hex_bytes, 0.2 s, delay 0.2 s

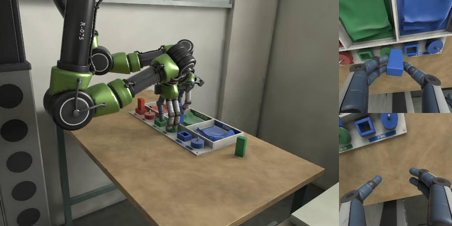R 6 376 913, 0 100 0, 45 0 -89, 60, tips 0 -39 145, 12 38 147, -12 38 146. L 61 394 1099, -16 98 -11, 39 -4 -92, 27, tips 0 21 145, 12 -22 146, -12 -23 147. Base. Camera 513, 1 35 93, 100 -4 0

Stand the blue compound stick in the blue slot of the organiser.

80080080080080080085C80080080080080080080080080080481180F8048067DDE83800800800800800800800800800800800800
